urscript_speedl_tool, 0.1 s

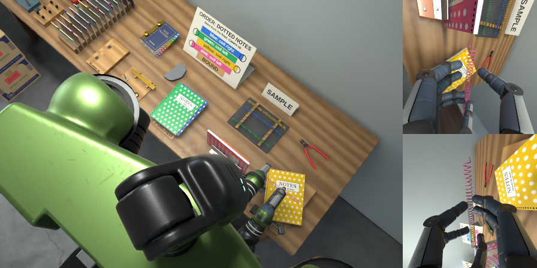R 269 1165 212, 62 24 74, -13 97 -21, 8, tips 0 -12 145, 12 13 146, -12 12 146. L 206 1164 271, 40 83 39, 52 -56 65, 28, tips 0 23 145, 12 -22 146, -12 -22 146. Base. Camera 1336, -1 94 35, 100 1 0

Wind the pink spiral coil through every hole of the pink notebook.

speedl(in_tool([0.000, 0.000, 0.000, 0.00, 0.00, 0.00]), a=5) # right
rq_move(255) # right
set_thumb([0.000, -0.011, 0.010]) # right
set_index([0.000, -0.001, 0.010]) # right
set_middle([0.000, 0.000, 0.000]) # right
speedl(in_tool([-0.003, -0.002, 0.005, 0.38, 0.04, 0.00]), a=5) # left
rq_move(196) # left
set_thumb([0.000, 0.000, 0.000]) # left
set_index([0.000, 0.000, 0.000]) # left
set_middle([0.000, 0.000, 0.000]) # left
set_base([0.000, 0.000, 0.00])
